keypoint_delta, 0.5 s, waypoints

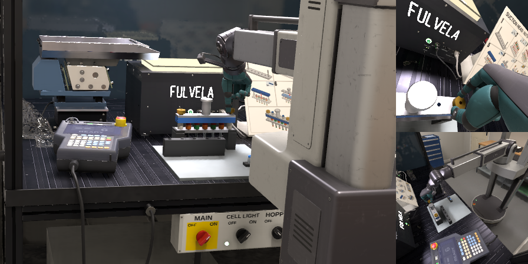R 117 378 1893, 1 100 0, 24 0 97, 3, tips 16 32 122, 18 65 123, 7 35 80, -8 31 74, -18 32 64. Base. Camera 509, 1 23 97, 100 -6 0

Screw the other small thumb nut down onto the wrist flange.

R501500500499500493502500508t500495499i499505500m500500500r500499499l500500500 B500500500
